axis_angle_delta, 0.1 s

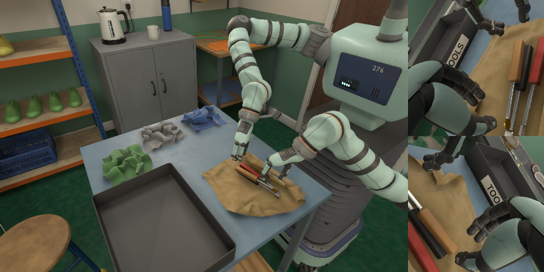R 546 -74 79, 0 -1 -100, 90 44 0, 25, tips 13 20 105, 18 58 105, 3 58 105. L 524 51 78, 0 0 -100, -90 43 0, 25, tips 13 -20 105, 18 -57 105, 4 -58 105. Base. Camera 934 335 576, -41 -68 -60, -85 52 -1

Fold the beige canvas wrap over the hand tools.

right position: -0.2 0.0 0.1; gripper: 2.5; thumb: 0.0 0.0 0.0; index: 0.0 0.0 0.1; middle: 0.0 0.0 0.0
left position: -0.2 0.0 0.1; thumb: 0.0 0.0 0.0; index: 0.0 -0.1 0.0; middle: 0.0 0.0 0.0
base: 1.4 0.0 0.0
